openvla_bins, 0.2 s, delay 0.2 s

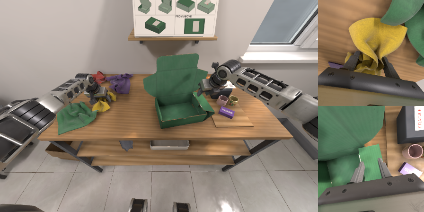R 244 -69 613, -8 32 95, 98 -13 12, 40. L -363 -39 731, 0 42 91, -100 1 -1, 65. Base. Head 4 47. Camera 528, 0 -68 -73

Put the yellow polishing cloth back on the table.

128 128 128 128 128 128 92 128 128 128 128 128 128 107 128 128 128 128 128
